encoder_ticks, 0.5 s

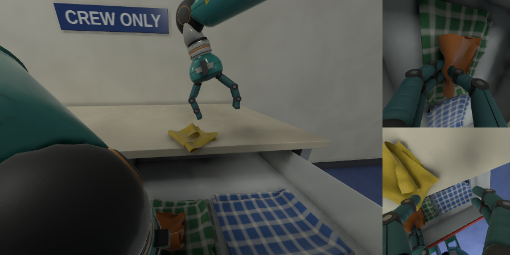R joints 122 39 -97 73 -78 95 -20, 559 -123 907, -8 -33 -94, -21 -92 33, 94, tips 0 -56 146, 12 55 147, -12 55 147. L joints 97 32 -107 130 -142 85 131, 336 49 709, 40 1 -92, 92 0 40, 0, tips 0 9 147, 12 -6 147, -12 -5 149. Torso joints 415. Base. Head -6 20. Camera 193 -9 986, 93 -9 -34, -10 -99 0
3432,2486,942,2874,1161,3123,1815,94,0,-56,146,12,55,147,-12,55,147,3156,2417,825,3524,429,3019,3536,0,0,9,147,12,-6,147,-12,-5,149,415,0,0,2048,1982,2277

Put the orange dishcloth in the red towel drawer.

3432,2486,942,2874,1161,3123,1815,94,0,-56,146,12,55,146,-12,55,147,3146,2429,835,3511,464,2977,3508,0,0,-4,141,12,3,143,-12,7,143,415,0,0,2048,1981,2277
